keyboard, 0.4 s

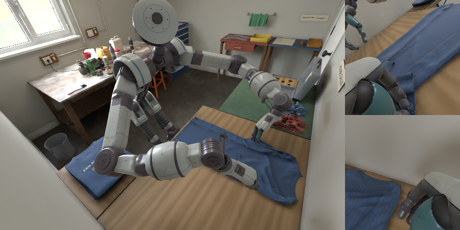R 255 692 376, 21 94 27, 80 0 -60, 30, tips 21 33 153, 30 83 155, 5 84 155. L 462 777 681, -9 99 -7, 75 11 65, 2, tips 22 -50 150, 30 -70 153, 6 -74 152. Base. Camera 797, -5 63 77, 100 8 0

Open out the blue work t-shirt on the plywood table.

R> x1 L> a1 r14 s1 x2 thumb -1 -1 0 middle 0 2 0
